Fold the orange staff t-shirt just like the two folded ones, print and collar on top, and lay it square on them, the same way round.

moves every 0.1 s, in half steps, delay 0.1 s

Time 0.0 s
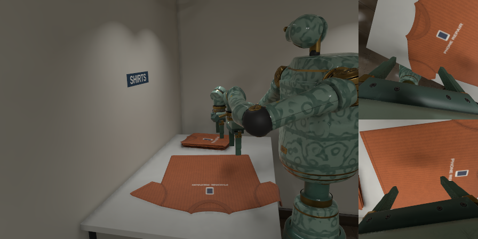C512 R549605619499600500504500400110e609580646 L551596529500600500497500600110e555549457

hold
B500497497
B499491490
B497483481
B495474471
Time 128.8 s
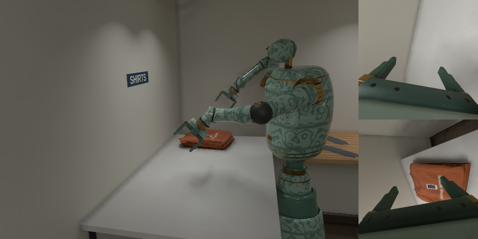C512 R574593778442579521574562472110e664510758 L497607601428567518565574484109e580559534

R472522529503494507500
R472520529503494507500
R472520529502494509500
R472520527502494509497
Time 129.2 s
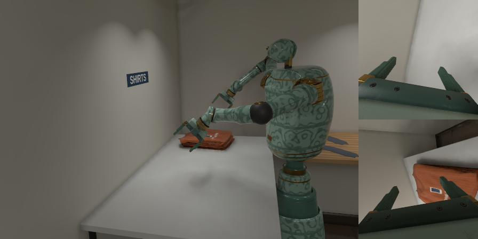C512 R567598784437575519571566477107e659516762 L497607601428567518565574484109e580559534

R472520527503494507500
R474520529503494507500
R472520529502494509500
R472520529502494509500
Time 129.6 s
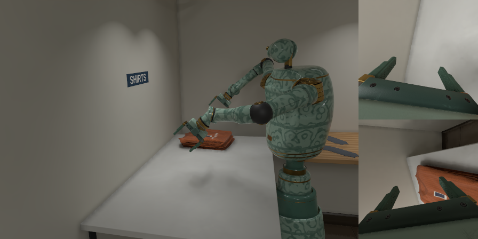C512 R561603790432571517569570481104e652520765 L497607601428567518565574484109e580559534

R472518529503494507500
R472518529503494507496
R470518529503494507500e450512506
R470520529502494509495e456520507
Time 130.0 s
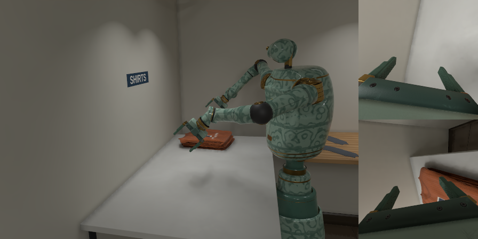C512 R554608796427567515565574486100e641522767 L497607601428567518565574484109e580559534

R473526521502492509500e463530509
R474530515503492507500
R473534511501490506500
R474534509501490506496
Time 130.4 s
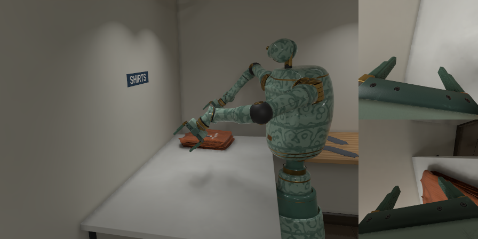C512 R548614801423563511562578491099e634529769 L497607601428567518565574484109e580559534

R474536507501490506500
R474536505501490506500
R476536505501490506500
R476534507501490506497
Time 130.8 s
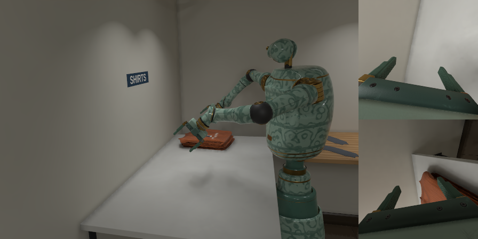C512 R542622802419559505559581496095e630542770 L497607601428567518565574484109e580559534

R476536509501490506500
R478536510501490506500
R480532506501490506500
R483526505501492504500
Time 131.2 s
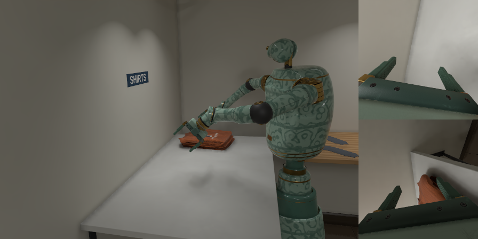C512 R537630804417555498555584500092e629560769 L497607601428567518565574484109e580559534

R487520503502496502500
R491514502502496502497
R496506501500498502497
hold
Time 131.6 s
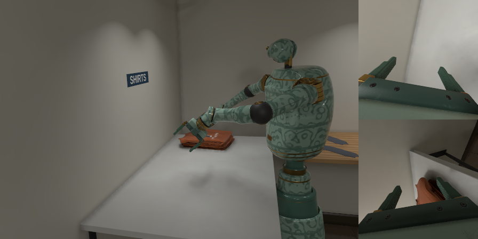C512 R534634804415553495553585503089e626566767 L497607601428567518565574484109e580559534

hold
hold
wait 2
R500500498
R496502497
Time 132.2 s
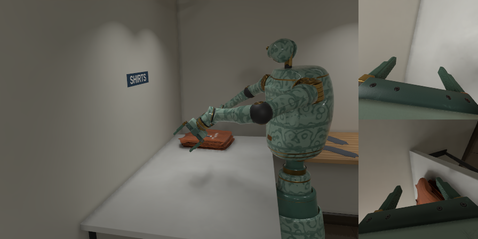C512 R534634804415553495553585503089e626566767 L497607601428567518565574484109e580559534

R495506497
R492508498
R490508498
R489510496
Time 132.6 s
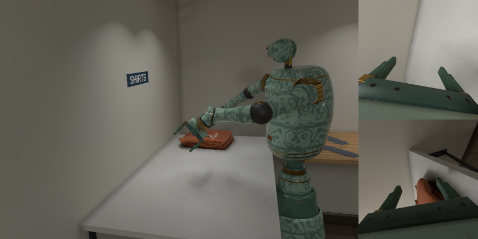C512 R532636804415553495553585503089e625569765 L497607601428567518565574484109e580559534

R489512496502500500500
R487510495
R487508493
R487506491
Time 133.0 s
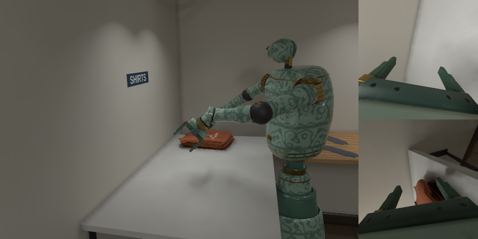C512 R529639803415553495553585503089e622572764 L497607601428567518565574484109e580559534

R486502489
R486500489
R486500489
R488498489
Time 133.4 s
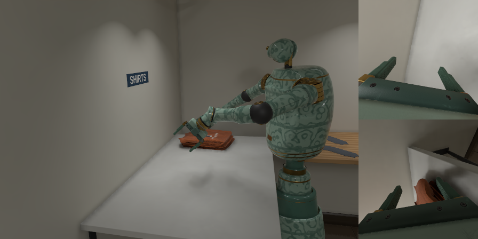C512 R526639800415553495553585504089e620573763 L497607601428567518565574484109e580559534

R492492490
R497484493
R501480496
R500480498
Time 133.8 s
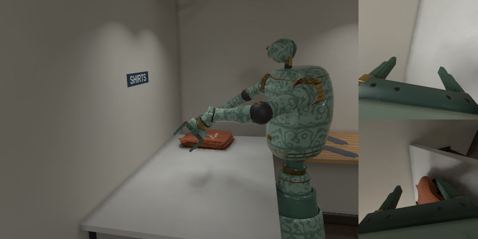C512 R525637799415553495553585504089e621570764 L497607601428567518565574484109e580559534

R498482498
R497480495
R498482491
R496484489
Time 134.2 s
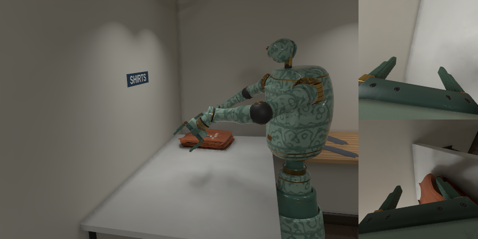C512 R524633798415553495553585503089e623567766 L497607601428567518565574484109e580559534

R495486487
R495486487
R497488487
R495492485
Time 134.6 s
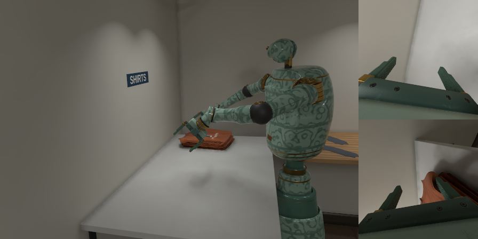C512 R523630795415553495553585503089e624564767 L497607601428567518565574484109e580559534

R493496484
R493496482
R493496482
R495496483
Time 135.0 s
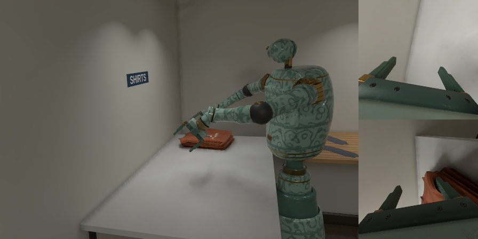C512 R521629791415553495553585503089e624563767 L497607601428567518565574484109e580559534

R495498485
R495498487
R496498491
R499498494
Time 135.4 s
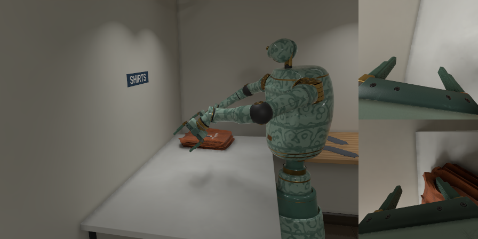C512 R520629788415553495553585503089e624563767 L497607601428567518565574484109e580559534

R501498496
hold
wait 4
R498500498
hold
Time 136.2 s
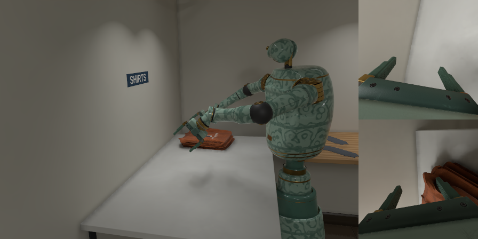C512 R520629788415553495553585503089e624563767 L497607601428567518565574484109e580559534

hold
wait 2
R505498503
R509498508
R512498513
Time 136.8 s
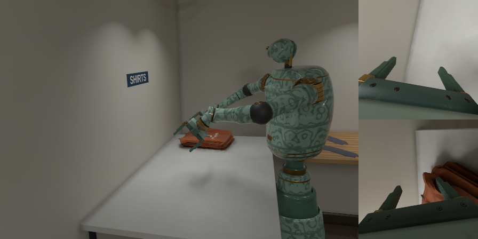C512 R520629788415553495553585504089e625562767 L497607601428567518565574484109e580559534

R517496516
R521496519
R526494524500500500503
R529492526498502498500
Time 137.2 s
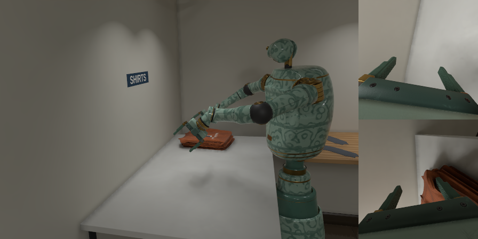C512 R524629792415553495553585503089e627561768 L497607601428567518565574484109e580559534

R533488527498504498500
R534480525500506498500
R534474523501508496504
R531472519501508494500
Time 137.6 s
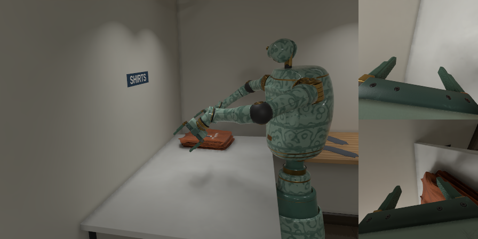C512 R531625798416554498554584501096e630553770 L497607601428567518565574484109e580559534

R530470512499508494503
R528466502500510492500
R526464495498510487503
R526464491498510487500
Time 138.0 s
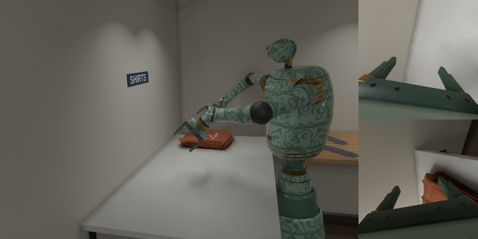C512 R537619800420559504559580497102e630538770 L497607601428567518565574484109e580559534

R526462491498510487503
R526462491498510487500
R526464491498510487503
R526462491498512487500
